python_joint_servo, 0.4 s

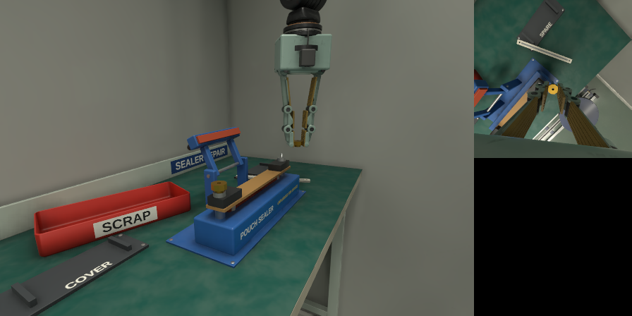R joints 21 34 123 1 22 -145, 619 -221 154, 1 0 -100, -83 -55 -1, 24. Torso joints 166. Camera 404 424 257, 52 -82 -23, -85 -53 -3
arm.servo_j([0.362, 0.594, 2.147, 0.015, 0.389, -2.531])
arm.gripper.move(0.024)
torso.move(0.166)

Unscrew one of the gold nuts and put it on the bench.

arm.servo_j([0.442, 0.699, 2.197, -0.019, 0.246, -2.496])
arm.gripper.move(0.000)
